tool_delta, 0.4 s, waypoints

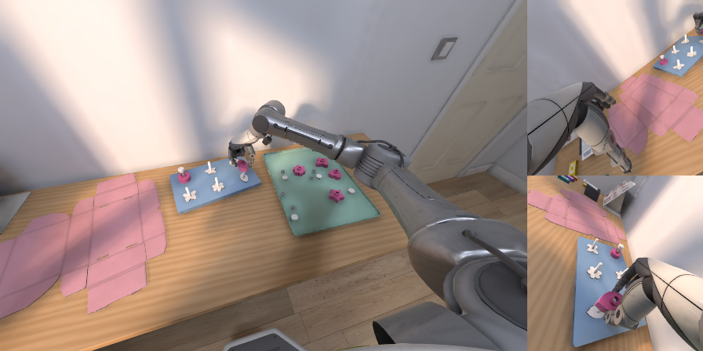R -83 500 572, 0 100 -1, -99 0 12, 22, tips 14 23 134, 17 74 135, 7 48 68, -11 46 60. L -566 271 105, 0 100 0, 26 0 -97, 104, tips 9 10 133, 25 -112 135, 7 -113 135, -11 -113 131. Base. Head -15 44. Camera 596, 0 70 71, 100 0 0

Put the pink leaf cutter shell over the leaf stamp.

R500499520501500499485t500512498i502488497m500500500r500499501 L500500500500500500500 B500500500
